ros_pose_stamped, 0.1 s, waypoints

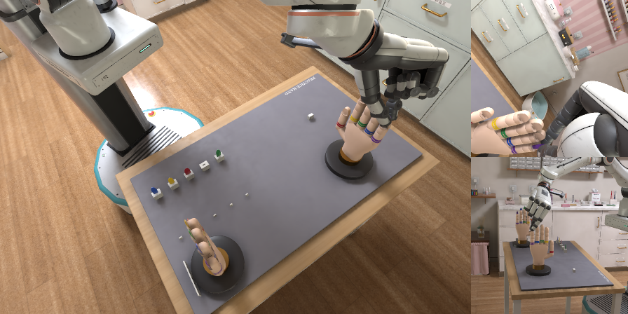R 891 178 957, 43 -7 -90, 31 95 8, 0, tips 21 56 177, 23 76 178, 9 64 89, -14 61 80, -31 59 72. Base. Camera 885 -257 1373, -38 37 -85, 79 61 -8
pose: {position: {x: 0.8907, y: 0.1782, z: 0.9566}, orientation: {x: 0.162, y: 0.961, z: 0.001, w: 0.226}}
gripper: {position: 0.0000}
thumb: {thumb_x: 0.0212, thumb_y: 0.0557, thumb_z: 0.1765}
index: {index_x: 0.0232, index_y: 0.0763, index_z: 0.1785}
middle: {middle_x: 0.0091, middle_y: 0.0642, middle_z: 0.0894}
ring: {ring_x: -0.0140, ring_y: 0.0611, ring_z: 0.0796}
little: {little_x: -0.0312, little_y: 0.0594, little_z: 0.0725}
base: {forward: 0.0000, left: 0.0000, turn_left: 0.000}

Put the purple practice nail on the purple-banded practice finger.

pose: {position: {x: 0.8907, y: 0.1785, z: 0.9559}, orientation: {x: 0.162, y: 0.961, z: 0.001, w: 0.225}}
thumb: {thumb_x: 0.0216, thumb_y: 0.0513, thumb_z: 0.1765}
index: {index_x: 0.0227, index_y: 0.0808, index_z: 0.1785}
middle: {middle_x: 0.0091, middle_y: 0.0638, middle_z: 0.0903}
ring: {ring_x: -0.0141, ring_y: 0.0607, ring_z: 0.0805}
little: {little_x: -0.0306, little_y: 0.0594, little_z: 0.0725}
base: {forward: -0.0007, left: 0.0001, turn_left: 0.000}
